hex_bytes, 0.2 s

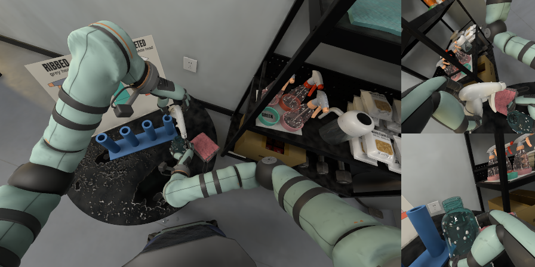R -33 571 217, -49 50 71, 83 0 56, 50, tips 13 7 105, 17 68 105, 3 71 105. L -37 344 233, 0 100 1, -96 0 -29, 27, tips 12 -20 104, 19 -58 105, 3 -59 105. Base. Head -12 34. Camera 636, 9 90 44, 99 -10 0

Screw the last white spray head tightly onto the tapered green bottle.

80080080080080080091080080080080080080080080080087381280D7F57FC80EDA3800800800800800800800800800800800800800800
